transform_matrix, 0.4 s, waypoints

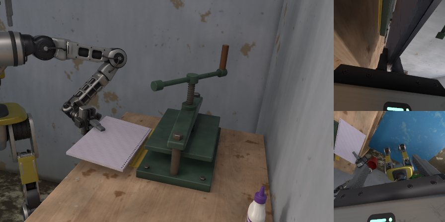R 340 30 481, 0 0 -100, 0 -100 0, 110. L 300 360 70, 96 26 -9, 7 6 100, 10. Camera 1293 -4 624, -77 50 -40, 52 85 8
right matrix: 1.000 0.000 0.000 0.340 0.000 -1.000 0.002 0.030 0.000 -0.002 -1.000 0.481; gripper: 0.110
left matrix: -0.266 0.073 0.961 0.300 0.963 0.065 0.262 0.360 -0.043 0.995 -0.087 0.070; gripper: 0.010

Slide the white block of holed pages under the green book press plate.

right matrix: 1.000 0.000 0.001 0.340 0.000 -1.000 0.002 0.030 0.001 -0.002 -1.000 0.481
left matrix: -0.286 0.067 0.956 0.230 0.957 0.074 0.281 0.451 -0.052 0.995 -0.085 0.071; gripper: 0.000
